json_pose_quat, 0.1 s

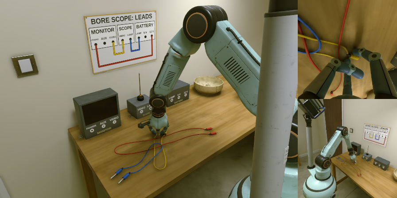R 480 48 12, 22 -16 -96, 75 -60 27, 31, tips 0 29 102, 20 12 147, -16 10 145. Base. Camera -180 545 629, 74 -50 -45, -57 -82 -3
{"arm": {"position": [0.480, 0.048, 0.012], "rotation": [0.122, 0.893, 0.428, 0.065], "gripper": 0.031, "thumb": [0.000, 0.029, 0.102], "index": [0.020, 0.012, 0.147], "middle": [-0.016, 0.010, 0.145]}, "base": [0.000, 0.000, 0.000]}

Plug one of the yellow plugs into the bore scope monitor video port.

{"arm": {"position": [0.481, 0.048, 0.005], "rotation": [0.120, 0.894, 0.428, 0.065], "gripper": 0.029, "index": [0.018, 0.008, 0.147], "middle": [-0.016, 0.009, 0.148]}}
